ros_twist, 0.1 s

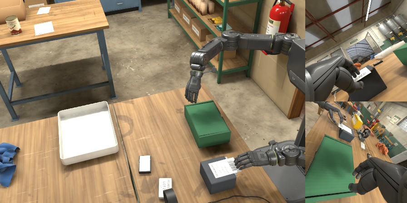R 636 -110 932, -1 -2 -100, 61 79 -3, 21, tips 12 22 105, 18 56 105, 3 55 106, -10 55 102, -23 58 92. L 598 282 883, 68 -27 -68, -71 1 -71, 18, tips 13 -23 104, 17 -54 105, 4 -54 105, -10 -54 103, -23 -56 91. Base. Camera 1092 974 1915, -16 -75 -64, -96 27 -6

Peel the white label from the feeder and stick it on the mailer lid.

right_twist: {linear: {x: 0.001, y: -0.007, z: 0.001}, angular: {x: 0.00, y: 0.00, z: 0.00}}
right_gripper: {position: 0.021}
right_thumb: {thumb_x: 0.000, thumb_y: 0.000, thumb_z: 0.000}
right_index: {index_x: 0.000, index_y: 0.000, index_z: 0.000}
right_middle: {middle_x: 0.000, middle_y: 0.000, middle_z: 0.000}
right_ring: {ring_x: 0.000, ring_y: 0.000, ring_z: 0.000}
right_little: {little_x: 0.000, little_y: 0.000, little_z: 0.000}
left_twist: {linear: {x: 0.010, y: 0.002, z: 0.001}, angular: {x: 0.00, y: 0.00, z: 0.00}}
left_gripper: {position: 0.015}
left_thumb: {thumb_x: 0.000, thumb_y: -0.041, thumb_z: -0.010}
left_index: {index_x: 0.000, index_y: 0.023, index_z: -0.010}
left_middle: {middle_x: 0.000, middle_y: 0.014, middle_z: -0.010}
left_ring: {ring_x: 0.000, ring_y: 0.000, ring_z: 0.000}
left_little: {little_x: 0.000, little_y: 0.000, little_z: 0.000}
cmd_vel: {linear: {x: 0.000, y: 0.000}, angular: {z: 0.00}}
